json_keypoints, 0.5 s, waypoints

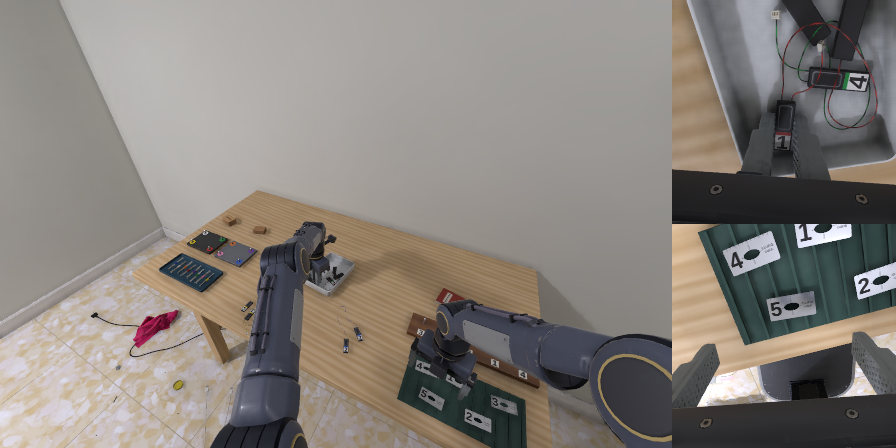R 441 68 921, 0 0 -100, 0 -100 0, 110. L 567 562 819, 1 0 -100, -19 -98 0, 14. Camera 43 57 1604, 63 50 -59, 62 -79 0
{"right": {"points": [441.1, 68.7, 1040.9, 440.9, 133.5, 920.7, 440.8, 3.5, 921.0]}, "left": {"points": [566.0, 562.2, 938.8, 563.3, 545.1, 818.8, 570.0, 578.8, 818.8]}}

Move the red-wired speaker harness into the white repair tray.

{"right": {"points": [441.1, 68.4, 1040.8, 441.0, 133.3, 920.8, 440.9, 3.3, 920.8]}, "left": {"points": [565.6, 562.0, 939.4, 561.5, 537.5, 819.4, 571.1, 586.0, 819.4]}}
